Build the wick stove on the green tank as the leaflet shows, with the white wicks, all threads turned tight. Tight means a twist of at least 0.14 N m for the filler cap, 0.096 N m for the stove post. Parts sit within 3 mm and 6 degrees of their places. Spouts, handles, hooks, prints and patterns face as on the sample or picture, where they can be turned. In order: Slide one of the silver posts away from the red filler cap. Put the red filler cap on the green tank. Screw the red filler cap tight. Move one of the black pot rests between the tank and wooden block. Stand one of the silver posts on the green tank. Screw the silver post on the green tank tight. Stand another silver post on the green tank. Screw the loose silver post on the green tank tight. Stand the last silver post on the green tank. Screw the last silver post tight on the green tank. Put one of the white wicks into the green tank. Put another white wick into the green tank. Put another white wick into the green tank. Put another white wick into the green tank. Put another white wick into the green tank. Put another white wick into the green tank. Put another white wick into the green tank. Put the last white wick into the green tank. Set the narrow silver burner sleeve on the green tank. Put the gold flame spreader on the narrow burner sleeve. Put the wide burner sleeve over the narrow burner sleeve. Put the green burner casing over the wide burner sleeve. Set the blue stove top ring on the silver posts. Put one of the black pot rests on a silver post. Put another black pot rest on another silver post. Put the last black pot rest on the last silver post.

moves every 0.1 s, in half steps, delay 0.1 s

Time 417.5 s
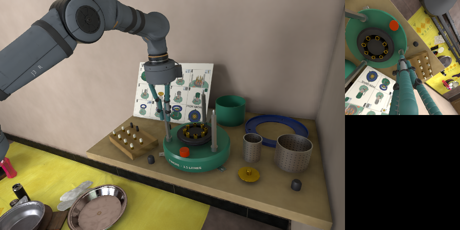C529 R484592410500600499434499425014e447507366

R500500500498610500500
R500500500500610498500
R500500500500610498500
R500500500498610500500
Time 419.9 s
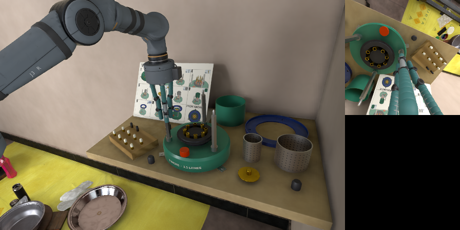C529 R484593410500600499427499432025e447507367

R500500500502392500500
R500500500502392500500e503490496
R500500500500392500500
R500500500500392502500
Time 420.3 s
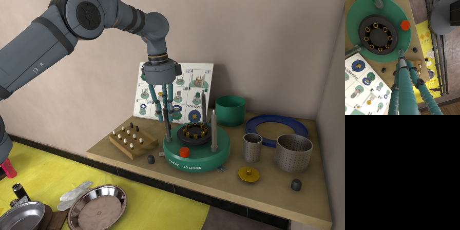C529 R484593410500600499498499400025e448504366

R502498500500392502500
R502500498500392502500
R500500500502392500500
R498500500502392500500
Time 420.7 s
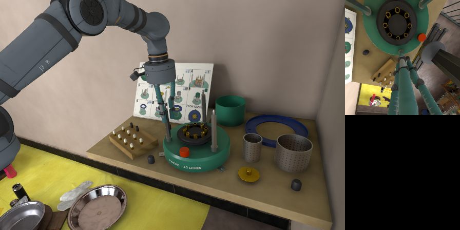C529 R484593410500600499571499430025e450503366

R498498500500392500500
R500500500500392502500
R500502500500392502500
R500500500500392502500
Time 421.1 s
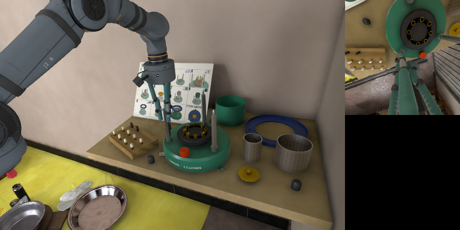C529 R484592410500600499600500502025e452500365

R500498500500392500500
R500500500500392500500
R500500500500392500500
R500500500500392502500
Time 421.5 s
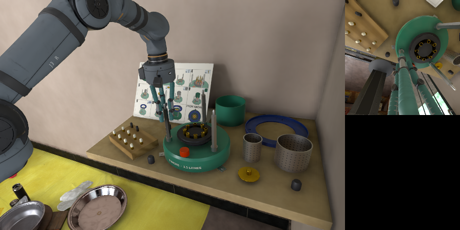C529 R484592410500600499560501580025e454500364

R500500500500398502482
R500502500500436500500
R500500500502478500500
hold
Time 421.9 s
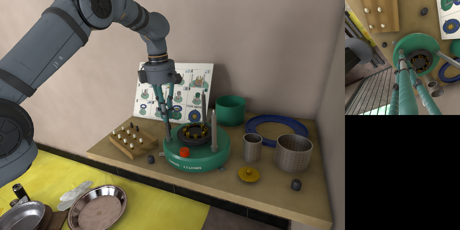C529 R484593411500600499515501599015e455500363

hold
hold
R500498500500508500500
R500498500500544500500
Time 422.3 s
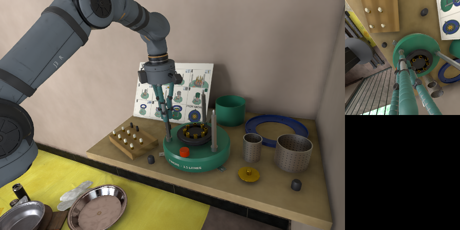C529 R484593410500600499518501598014e455500363

R500498500500582500500
R500498500500602500500e487504508
R500498500498606500500
R500498500498606500500
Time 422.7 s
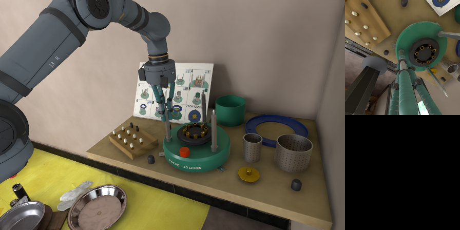C529 R484593411499600499576501565014e453500364

R500498500500606500500
R500500500500606498500
R500500500498606498500
R500500500500606500500
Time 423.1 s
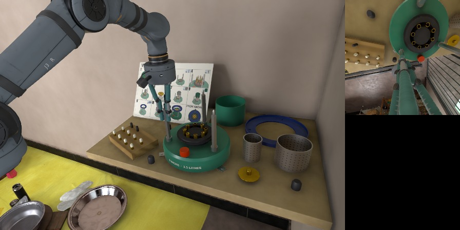C529 R484593410500600499600500502014e452501365

R500500500500606500500
R500500500500606500500
R500500500500606500500
R500500500498606500500
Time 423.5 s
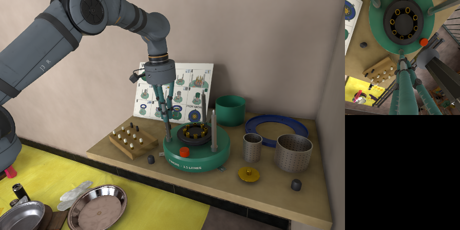C529 R484593410499600499572500430014e451502366

R500500500498606500500
R500500500500606498500
R500500500500606498500
R500500500498606498500
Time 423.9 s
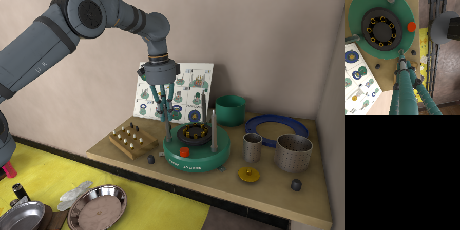C529 R484593410499600499501499400014e449504366

R500500500498606500500
R500500500500606500500e490518503
R500500500500606498500
R500500500498606498500
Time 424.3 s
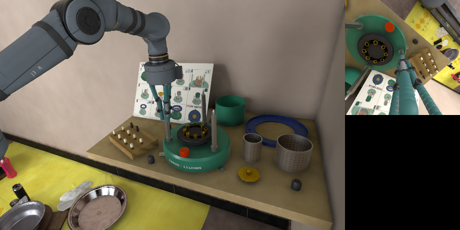C529 R484593410499600499430499429014e448507366

R500500500498606500500
R500500500500608500500
R500500500500606500500
R500500500500606500500
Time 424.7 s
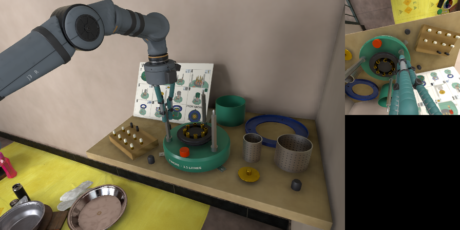C529 R484593410499600499400499510014e446511367

R500500500498606500500
R500500500498606498500
R500500500500598498500
R500500500500562500500
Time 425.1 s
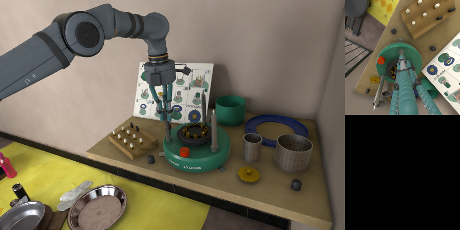C529 R484593410500600499429500570014e445513367

R500500500500524500500
hold
hold
R500500500500500500511
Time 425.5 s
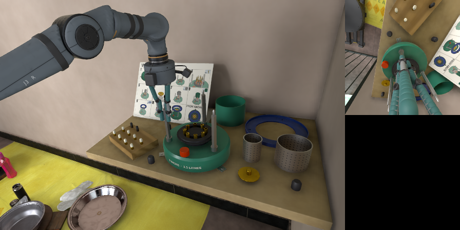C529 R484593410500600499444500583014e445514367

hold
hold
hold
R500500500500492500500e502504502
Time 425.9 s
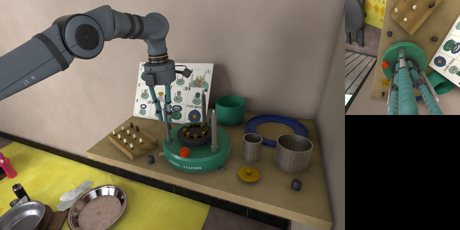C529 R484593410500600499444500583025e445514367

R500500500500454500500e500500500
R500500500500414500500
R500498500500396500500
R500500500500392500500
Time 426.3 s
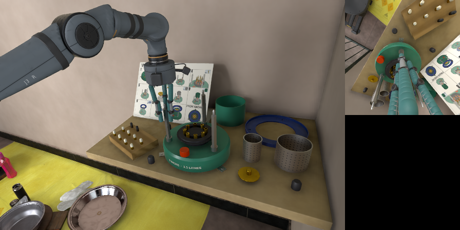C529 R484593410500600499410500543025e445512367

R500500500500392500500
R500500500500392502500
R500500500500392502500
R502500500502392500500
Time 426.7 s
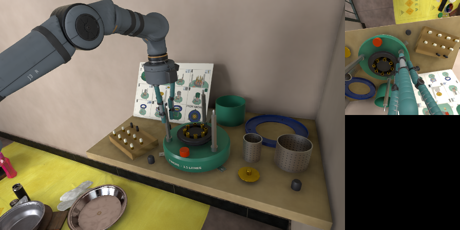C529 R484593410500600498406499465025e447509367

R500500500502392500500
R500498500500392500500
R500500500500392500500
R500500500500392502500
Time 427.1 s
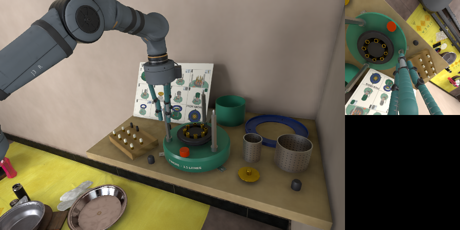C529 R484593410500600499451499413025e448506367

R500500500500392502500
R500500500500392502500
R500500500502392500500e502494498
R500500500502392500500
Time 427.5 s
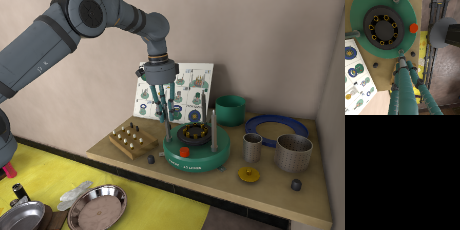C529 R484593411500600499530499404025e450504366

R498500500500392500500
R500500500500392502500
R502500500500392502500
R500500498500392502500
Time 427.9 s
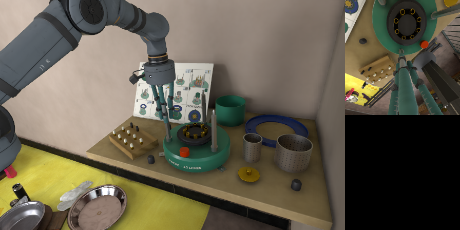C529 R484593411500600499589500455025e450502366

R498500500500392500500
R500500500500392500500
R500500500500392502500
R500500500500392502500
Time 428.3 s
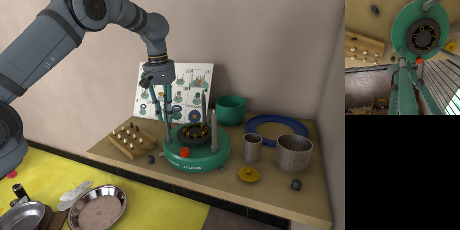C529 R484593410500600499594500534025e452501365

R500500500502392500500
R500500500502400500483
R500498500500438500500
R500500500500478500500
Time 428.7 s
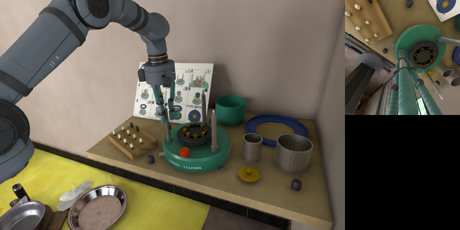C529 R484593410500600499544501590018e454500364

R500500500500496500500
hold
hold
R500500500500508500500
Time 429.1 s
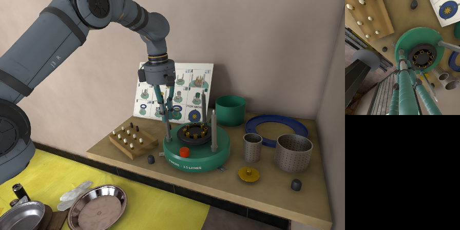C529 R484593410500600499543501590014e454500364

R500500500500546500500
R500500500500586500500
R500500500500604500500
R500500500500608500500
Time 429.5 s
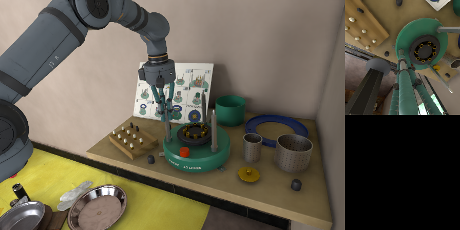C529 R484593410500600499576501565014e454500364

R500500500500608500500
R500500500498608500500
R500500500498608500500e487510506
R500500500500608500500
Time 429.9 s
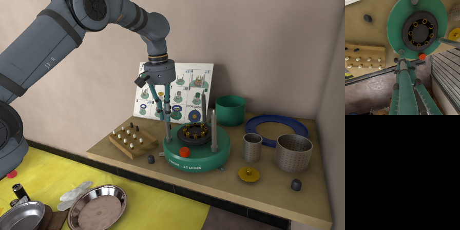C529 R484593410500600499599500490014e452501365

R500500500500608500500
R500500500500608500500
R500500500500608498500
R500500500498608498500
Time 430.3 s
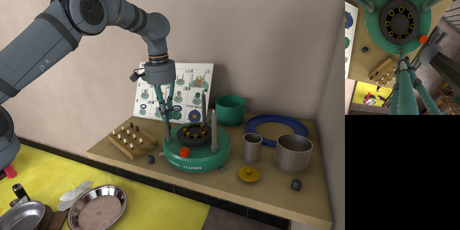C529 R484593410499600499554500416014e450503366

R500500500498608500500
R500500500500608500500
R500500500500608498500
R500500500500608498500e489516505
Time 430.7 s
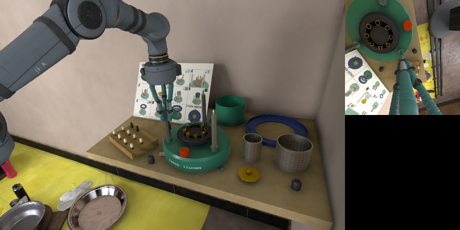C529 R484593410499600499486499401014e449504366

R500500500500608500500
R500500500500608500500
R500500500498610500500
R500502500498610498500
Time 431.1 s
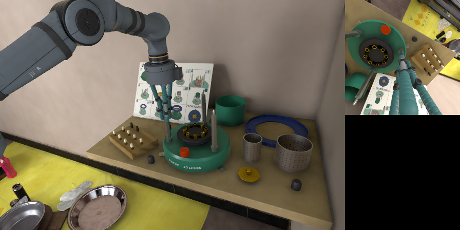C529 R484593410499600499419499441014e447507366

R500502500498608498500
R500502500500608500500
R500502500500608500500
R500502500498608500500e495524503
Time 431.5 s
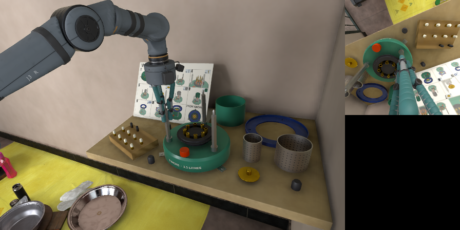C529 R484593410499600499404500528014e446511367

R500502500498608500500
R500502500500600498500
R500502500500564498500
hold
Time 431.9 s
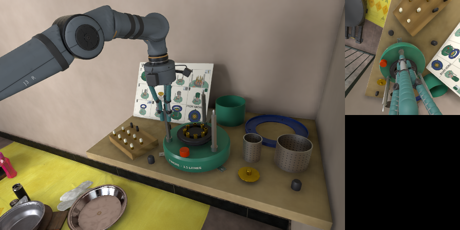C529 R484593410500600499440500580014e445514367

hold
hold
R500500500500500500511
hold
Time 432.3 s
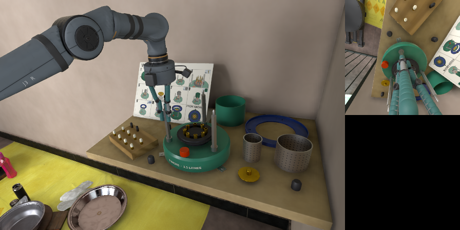C529 R484593410500600499443500582014e445515367

hold
R500500500
R500500500500478500500
R500500500500436500500
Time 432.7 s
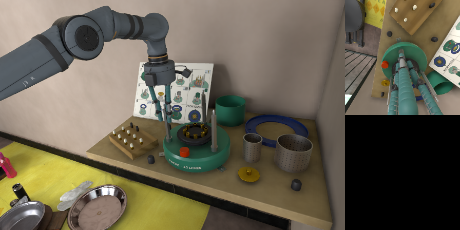C529 R484593410500600499442500581025e445515367

R500500500500408500500
R500500500500400500500
R500500500500398500500
R500500502500396500500
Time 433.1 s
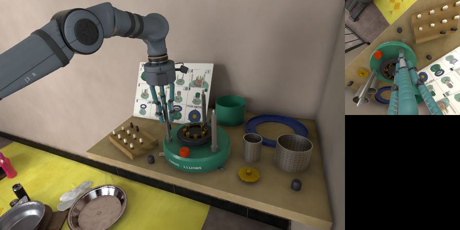C529 R484593410500600499404500528025e445512367

R500500500500398502500
R500498500500398502500
R500500500500398500500
R500500500502398500500e502492498
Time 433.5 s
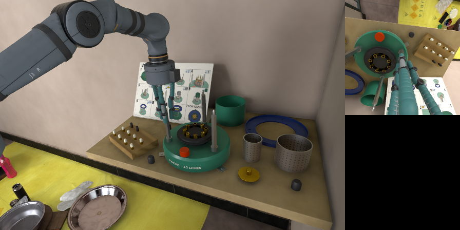C529 R484593410500600498411499454025e447508367

R500500500502398502500
R500500500500398500500
R500500500500398500500
R500500500500398500500
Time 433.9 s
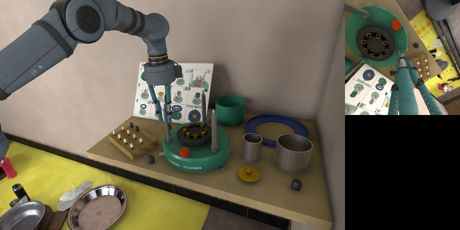C529 R484593410500600499467499405025e448506367

R500500500500398502500
R500500500500398502500
R502500500502398502500
R500500500502398500500
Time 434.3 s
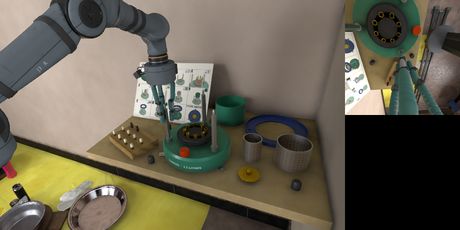C529 R484593411500600499542499409025e449504366

R500500498500398500500
R498500500500398500500
R500500500500398502500
R500500500500398502500
